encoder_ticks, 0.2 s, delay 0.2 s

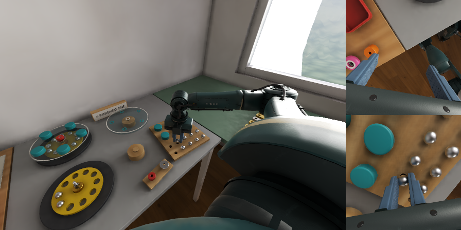R joints 61 73 -72 116 -102 84 95, 385 -336 36, 1 0 -100, -80 -60 -1, 18. L joints 111 69 -96 137 -75 94 -155, 300 239 185, 0 0 -100, -69 -72 1, 88. Torso joints 348. Base. Head -41 38. Camera 95 -57 489, 60 -52 -61, -65 -76 0
2743,2882,1227,3366,888,3003,3132,18,3314,2832,953,3608,1200,3112,279,88,348,0,0,2048,1585,2477

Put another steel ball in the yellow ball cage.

2800,2861,1272,3393,940,3095,3171,13,3314,2832,952,3607,1200,3112,278,88,348,0,0,2048,1585,2477
